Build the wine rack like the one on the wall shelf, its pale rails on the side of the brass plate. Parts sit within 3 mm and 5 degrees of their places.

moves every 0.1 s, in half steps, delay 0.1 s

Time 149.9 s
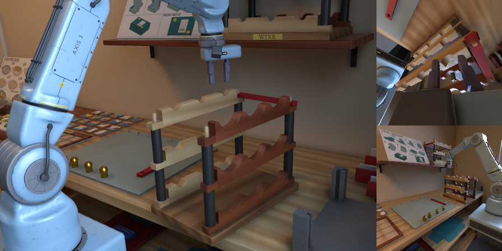C517 R513547506500600501597499526033e456475450

R417560534502534501500
R425566530500534500500
R428576530499534502500
R430582526500536503500
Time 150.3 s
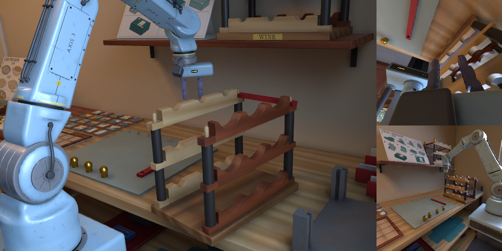C517 R494560514500600501600500500033e449474454

R432586523502536501500
R439586521500534500500
R442588520500534500500
R444590517502534501500e480530557
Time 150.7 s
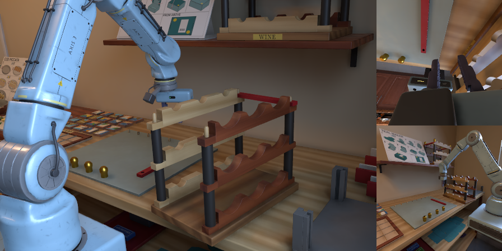C517 R479579519500600501596501473033e446477463

R445592515502534501500e480536559
R448592515500534500500
R459580513499530502500
R469560510499522502500
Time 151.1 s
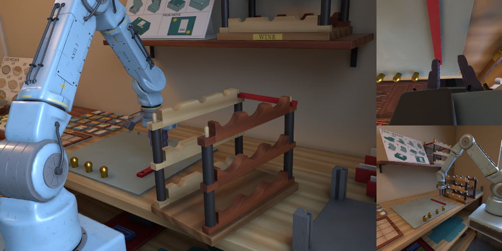C517 R467599522500600501586501449033e442485476

R482536505500512500500
R493514500
hold
hold
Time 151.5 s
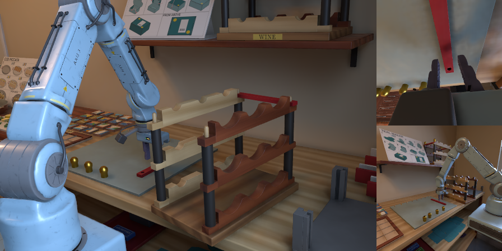C517 R463608523499600501580501440033e440490482

hold
R503516500500502500500
R503530500
R504534498
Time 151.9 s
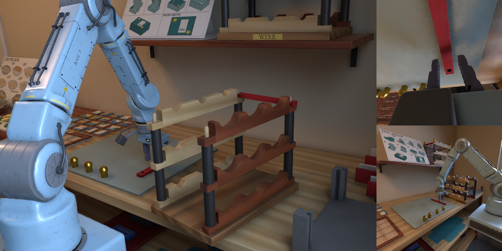C517 R463610523499600501579501439033e441490483

R504528498
R502516497
hold
R500500500
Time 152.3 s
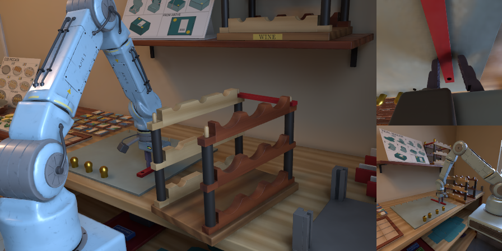C517 R464615523499600501579501439033e443494486

R500500500498500499467
hold
hold
hold
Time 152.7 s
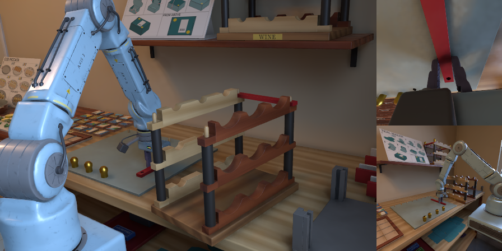C517 R463615523500600500579500439021e442494486

hold
hold
R500496500
R501478498500496500500
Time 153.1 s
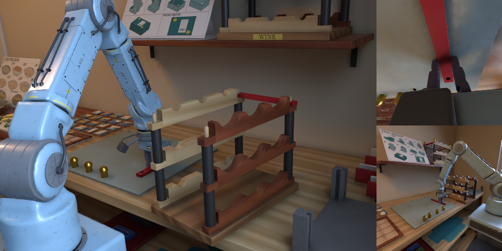C517 R464615523500600500579500439020e442494486

R502456494500488500500
R504430483500478500500
R508410474500474500500
R511400466500470500500
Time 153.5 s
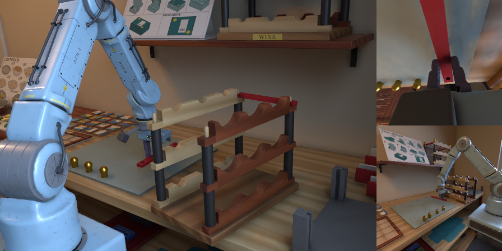C517 R464603521500600500586500449020e441488480

R511402464500470500500
R513402460500470500500
R514406456500470500500
R516406453498468499500
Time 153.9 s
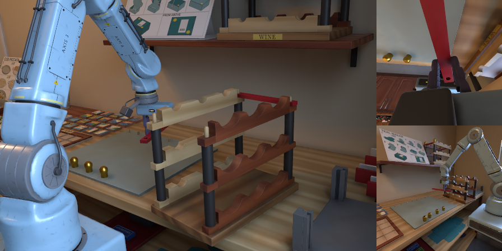C517 R467581512500600501595500470020e440475462

R517408451498468499500
R519412449499470502500
R522414445499470502500
R524418439500470500500
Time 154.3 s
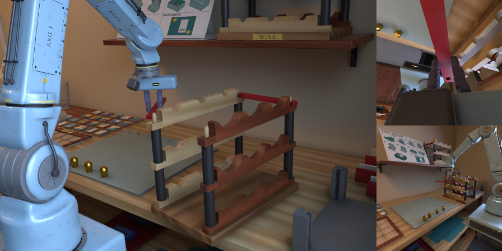C517 R471561501500600500600500494020e436467443

R527422434498470499500
R530430426498470499500
R533442423499468502500
R535454412499468502500
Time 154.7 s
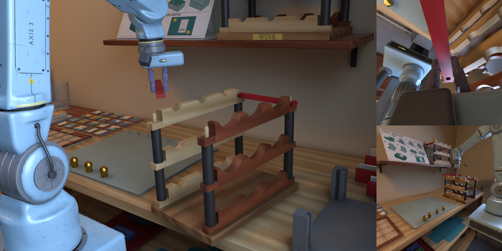C517 R478544486500600500598500517020e431463428

R539468407500470500500
R538486404498468499500
R539502403498468499500
R538516404500470500500
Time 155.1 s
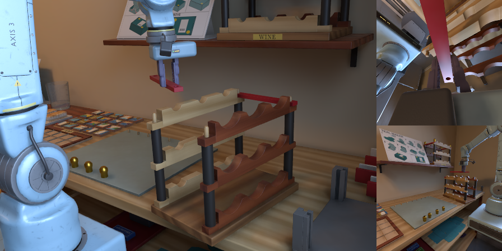C517 R486539465500600500591500541020e426462417

R534526407500470500500
R531532407497468500500
R528536415497470500500
R523532433500478500500
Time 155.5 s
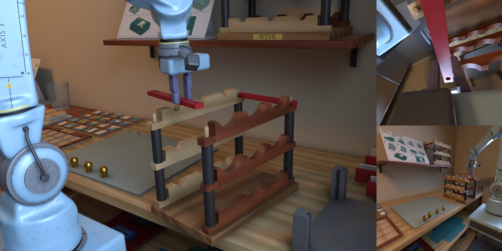C517 R494545444500600500579501561020e425462414

R514520456500486500500
R507510476500492500500
R502504494
hold
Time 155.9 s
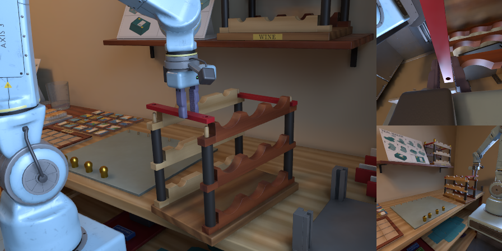C517 R497549436499600500573500568020e426462414

hold
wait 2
R502504501500498500500
R502512501499496502500
R502516501
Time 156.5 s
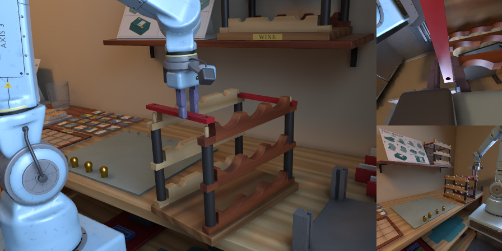C517 R496549436499600500573500568020e427462414

R500516500
R498518499
R500522500
R502522501
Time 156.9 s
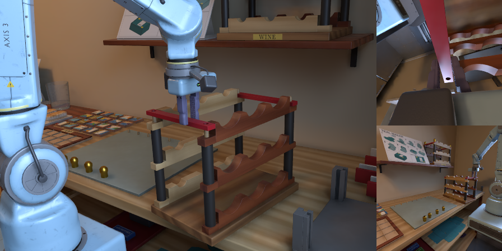C517 R497553436499600499572501569020e429462416

R500518500
R498510499
R500504500
R500502500
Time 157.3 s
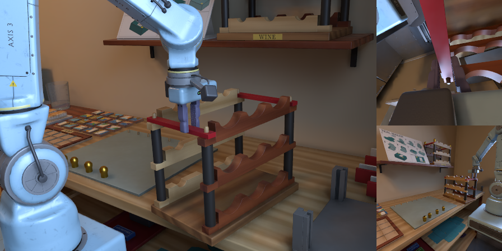C517 R497557436499600500572501569020e430462417

hold
R500502500500500500512
hold
hold
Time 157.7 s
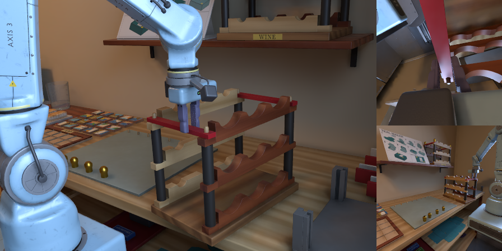C517 R497557436499600500572501569023e430462417

hold
R498498499
R491488499500502500500
R478476499500506500500
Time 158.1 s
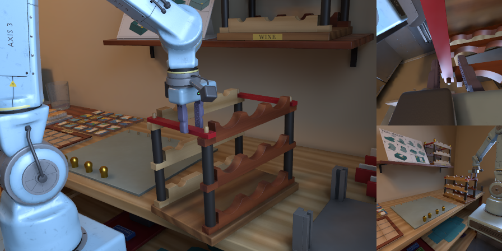C517 R496557436499600500573501569033e430462417

R451476507500514500500
R425482516500524500500
R411488525500530500500
R405494533500532500504
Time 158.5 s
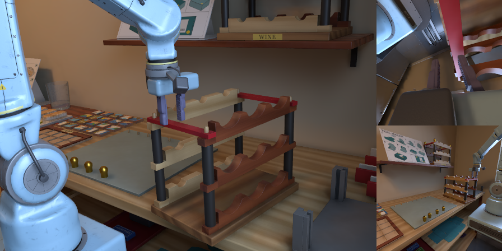C517 R484552438499600500581501558033e421462409

R407502542500532500500
R411508550502532501500
R417518559502532501500
R424526566499532502500
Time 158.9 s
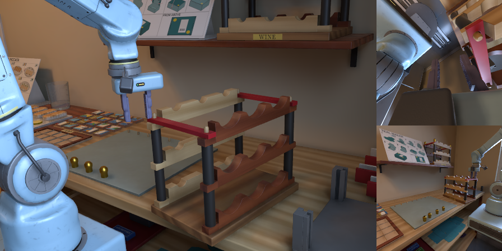C517 R463553448499600500593501537037e410463401

R433532570500532503500
R439540577502534501500
R445546578502532501500
R451550580502532501500
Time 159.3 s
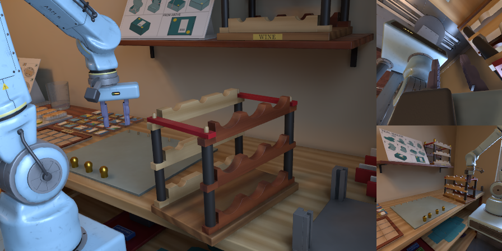C517 R449561463499600500599501513037e412463405

R457554578502532501500
R462558578502532501500
R465562581502534501500
R466562579503534500500
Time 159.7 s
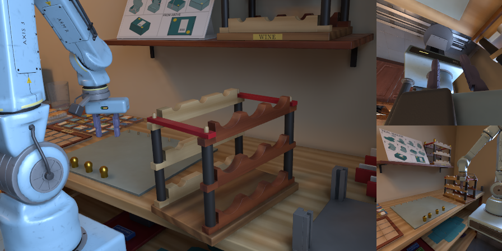C517 R439573480499600500599501489037e423462423

R467562577503532500500
R470566577502532501500
R473568576500534500500
R472568574500534500500
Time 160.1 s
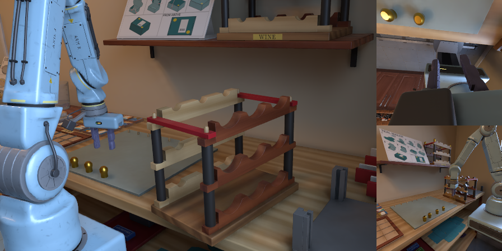C517 R432587497499600501593501464037e434468446

R472568574502532501500
R479564568502530501500
R482550553500524500500
R487534535501516498500
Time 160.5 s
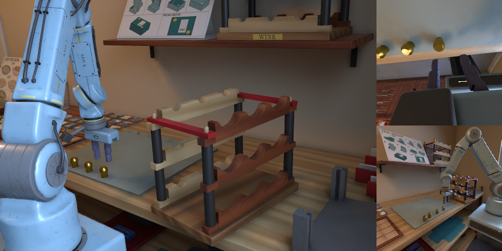C517 R426601512499600501583501444037e433478469

R495516518501508498500
hold
hold
hold
R502520497
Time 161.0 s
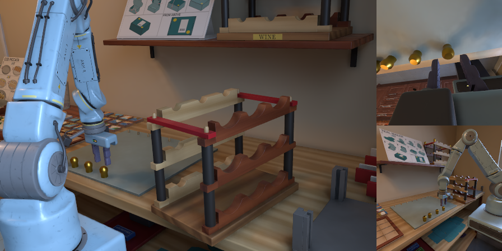C517 R425605515500600501579501439037e430482475

R503538495
R503542495497500500500
R503536495
R501522498
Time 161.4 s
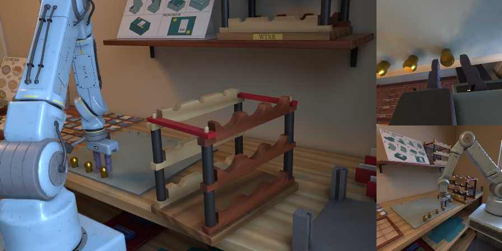C517 R426611514500600500579500439037e430486480

R500506500
hold
R500500500500502500463
R500500500
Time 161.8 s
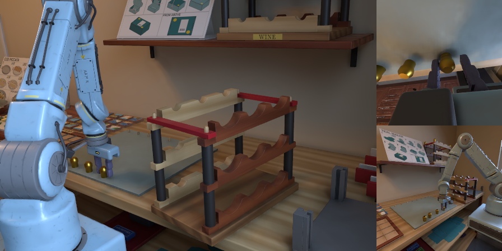C517 R426614514500600500579500439037e430487482

R500500500500500500500
hold
hold
hold
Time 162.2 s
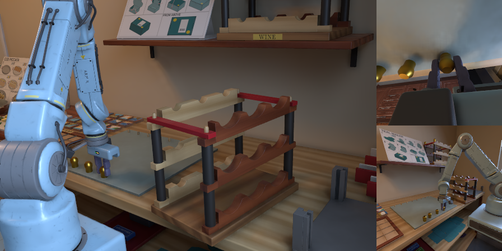C517 R426614514500600500579500439025e430488482

R503496500
R513482499
R528464498
R550444496500502500500
